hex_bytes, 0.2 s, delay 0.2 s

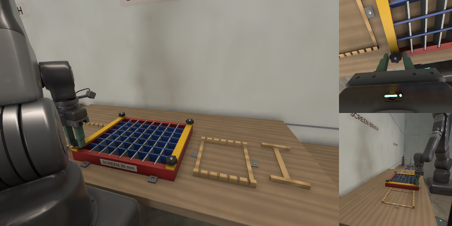R -321 281 475, 0 100 0, 91 0 -42, 39. Base. Camera 345, -1 36 93, 100 2 0

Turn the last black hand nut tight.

80D8087FF803800253A45800800800
